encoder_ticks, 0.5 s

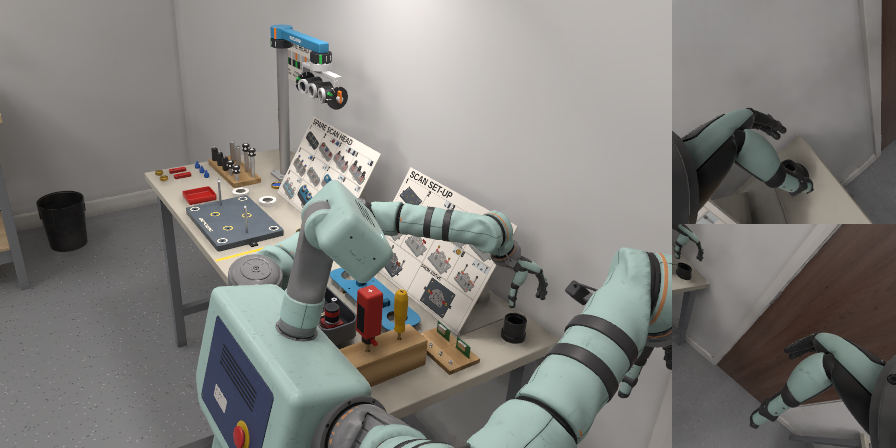R joints 60 138 -17 102 157 -91 40, 391 -405 1205, 0 1 -100, 100 0 0, 81, tips 13 -10 103, 18 89 104, 3 90 105. L joints 105 45 -75 74 94 -73 77, 693 64 952, -2 -16 -99, -100 7 0, 69, tips 12 2 104, 18 -80 105, 3 -81 105. Torso joints 150. Base. Camera -281 -753 1746, 45 77 -46, 87 -50 1
2728,3618,1859,3205,3838,1012,2505,81,13,-10,103,18,89,104,3,90,105,3245,2558,1194,2886,3116,1217,2924,69,12,2,104,18,-80,105,3,-81,105,150,0,0,2048

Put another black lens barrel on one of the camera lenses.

2729,3618,1858,3206,3838,1011,2505,81,13,-10,103,18,89,104,3,90,105,3215,2509,1138,2760,3052,1239,2857,69,13,2,104,18,-80,105,3,-81,105,150,0,0,2048
